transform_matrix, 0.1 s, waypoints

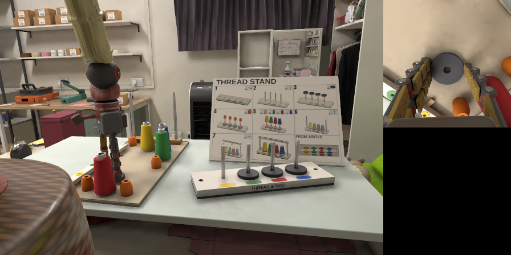R 505 6 831, -1 0 -100, -76 -65 0, 55. Base. Camera -169 -351 1142, 95 18 -25, 17 -98 -3
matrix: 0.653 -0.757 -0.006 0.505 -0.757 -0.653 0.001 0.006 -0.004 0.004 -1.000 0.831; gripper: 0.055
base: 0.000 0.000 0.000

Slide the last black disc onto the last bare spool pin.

matrix: 0.653 -0.757 -0.004 0.505 -0.757 -0.653 0.001 0.002 -0.003 0.002 -1.000 0.852; gripper: 0.053
base: 0.001 -0.001 0.000
